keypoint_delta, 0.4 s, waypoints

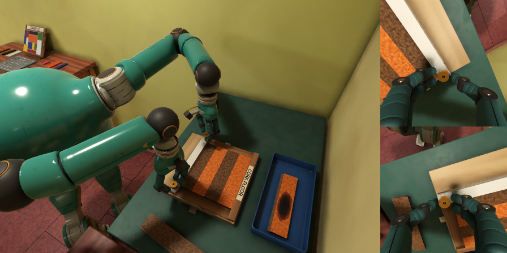R -75 543 348, -1 100 0, 66 0 75, 27, tips 0 -22 145, 12 21 146, -12 22 147. L 34 543 555, -1 100 1, -47 -1 88, 27, tips 0 23 145, 12 -22 147, -12 -21 147. Base. Camera 585, -3 68 74, 100 5 0

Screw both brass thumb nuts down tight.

R501500500544500485458500514t500500500i500500500m500500500 L498500499481500464521500536t500500500i500500500m500501500 B500500500
